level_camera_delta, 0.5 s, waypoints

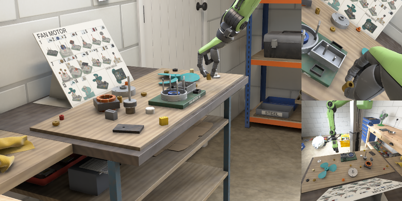R 202 404 1662, 4 100 -4, -87 5 49, 8, tips 15 36 124, 24 60 125, 5 58 124, -10 43 55. Base. Camera 491, -1 29 96, 100 4 0

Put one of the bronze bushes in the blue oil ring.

R386433405506526505492t501515495i498489496m501494498r500500500 B500500500
